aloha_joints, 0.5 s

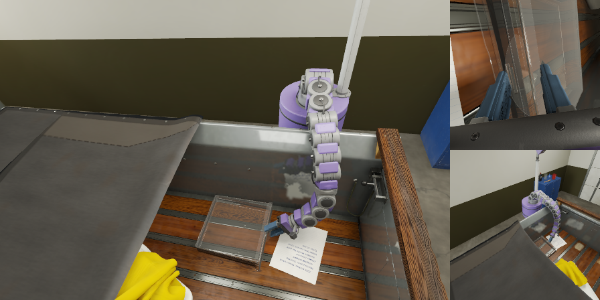R joints 6 35 -6 15 96 -20 83, 563 -209 86, 13 -82 -56, -10 -57 82, 40. Torso joints 280. Base. Camera 1203 -204 1309, -69 -18 -71, -14 98 -11
[0.099, 0.617, -0.103, 0.258, 1.669, -0.348, 1.447, 0.43, 0.280, 0.000, 0.000, 0.000]

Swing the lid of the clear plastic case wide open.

[0.051, 0.584, -0.109, 0.275, 1.753, -0.424, 1.359, 0.43, 0.280, 0.000, 0.000, 0.000]
